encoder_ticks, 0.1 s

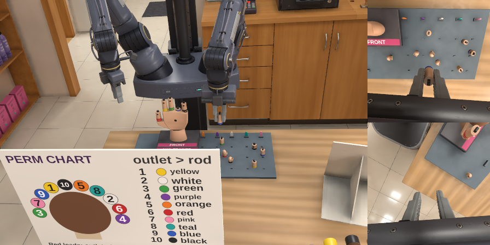R joints -1 12 -1 118 -25 54 75, 371 -248 1014, 0 0 -100, 86 50 0, 28. L joints -21 40 -10 90 -16 56 12, 505 119 980, 0 0 -100, 18 98 0, 15. Torso joints 561. Camera 1580 63 1737, -81 -5 -58, 0 100 -9
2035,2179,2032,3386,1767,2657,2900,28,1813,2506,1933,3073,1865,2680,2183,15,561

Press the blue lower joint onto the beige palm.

2038,2180,2029,3388,1765,2653,2897,28,1789,2479,2008,3096,1822,2717,2011,0,561
